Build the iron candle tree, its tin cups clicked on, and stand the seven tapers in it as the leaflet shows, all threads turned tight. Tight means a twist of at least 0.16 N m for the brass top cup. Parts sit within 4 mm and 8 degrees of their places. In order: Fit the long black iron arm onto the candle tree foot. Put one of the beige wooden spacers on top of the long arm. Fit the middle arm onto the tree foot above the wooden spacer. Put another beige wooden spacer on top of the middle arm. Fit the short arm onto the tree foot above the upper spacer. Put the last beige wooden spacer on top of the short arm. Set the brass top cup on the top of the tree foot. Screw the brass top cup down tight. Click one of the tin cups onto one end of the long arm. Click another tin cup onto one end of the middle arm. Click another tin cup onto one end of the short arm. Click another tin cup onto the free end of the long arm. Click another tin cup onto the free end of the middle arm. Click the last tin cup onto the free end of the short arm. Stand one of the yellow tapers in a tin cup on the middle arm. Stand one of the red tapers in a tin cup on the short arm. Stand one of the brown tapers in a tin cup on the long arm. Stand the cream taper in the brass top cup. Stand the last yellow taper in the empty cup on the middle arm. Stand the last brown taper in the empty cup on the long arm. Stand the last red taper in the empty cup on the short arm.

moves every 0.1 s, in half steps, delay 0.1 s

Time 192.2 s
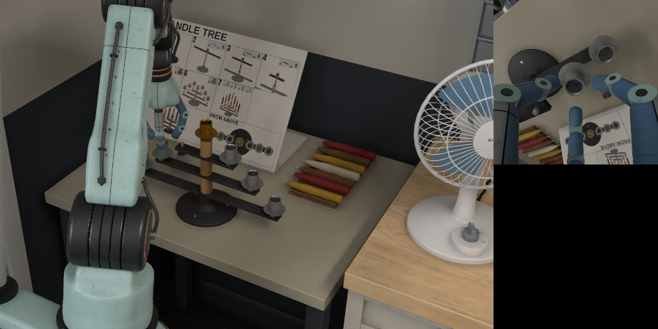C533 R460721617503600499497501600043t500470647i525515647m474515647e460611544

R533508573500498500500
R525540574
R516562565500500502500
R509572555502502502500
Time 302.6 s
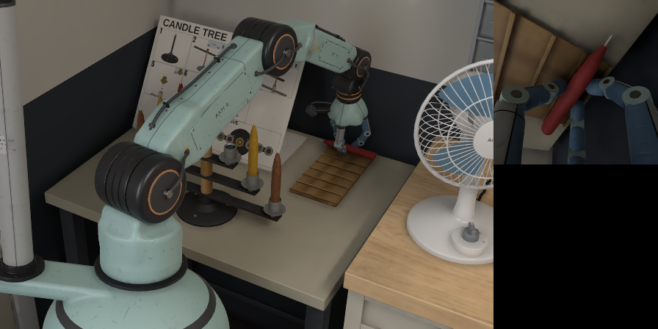C533 R570755662507599512548486586023t500480646i518512645m486511646e514656595

R500486500t500510496i494493497m507491495
R500458500t500511496m508490495
R501428490504506500500
R502410474508514497500
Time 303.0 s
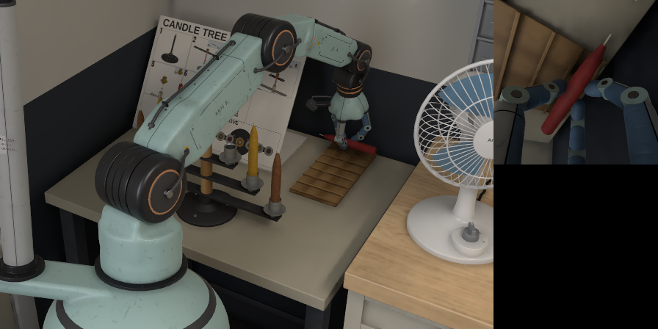C533 R570749662507599513549486586020t500480646i515510644m488510645e513654594

R496402460512520495500i497493498m505490496
R487400451516526495500
R477404450518530494500t500512495i498493498m503489497
R465410453519532492500
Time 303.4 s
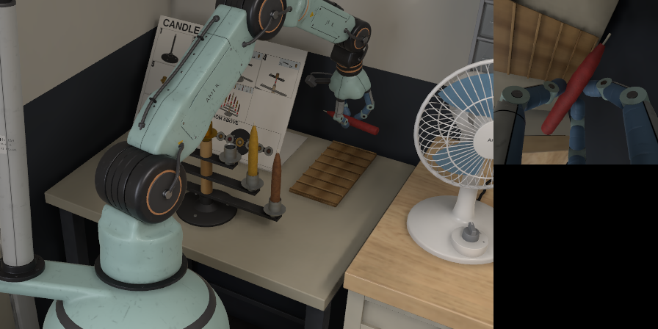C533 R569728654514597521562475574020t500479647i515510644m488510645e507633585

R456414460521532492500
R447418469522530494500t500511495i493495496m509493494
R440426480524528494500
R434432486526526496500
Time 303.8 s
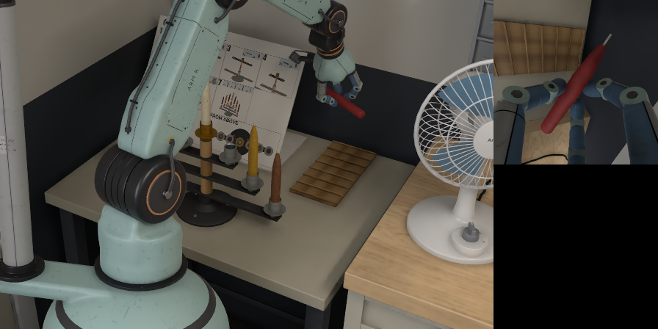C533 R559709646526591532575460552019t500479647i514510644m489510645e492613571

R433440490526524498500
R433446494528520499500t500511495m505492496
R440458500526516500500
R454472500520512500500
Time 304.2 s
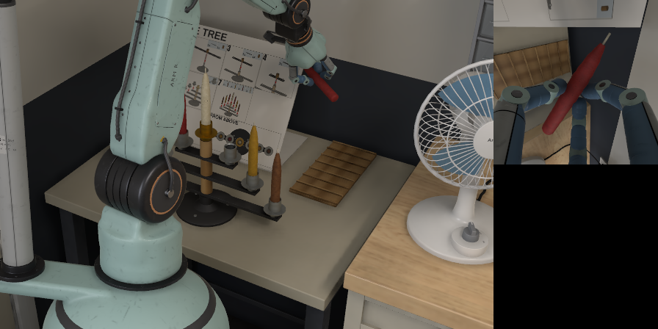C533 R545696645535582545581449529016t500480647i512510643m492510643e477602558

R472484503512508501500
R488494501m504492497
hold
hold
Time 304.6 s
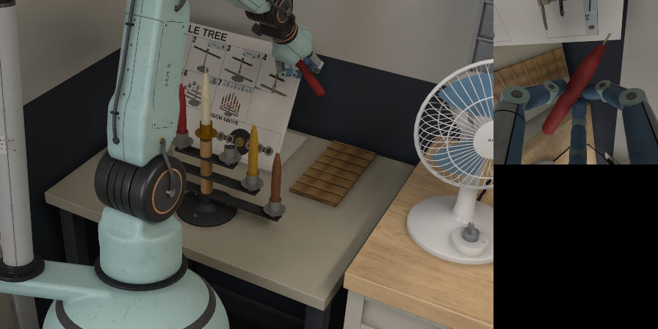C533 R539693645537578550582447521017t500480647i512510643m491510643e472599553

hold
B497501498
B489502492
Ri497494498m503491497 B477504484
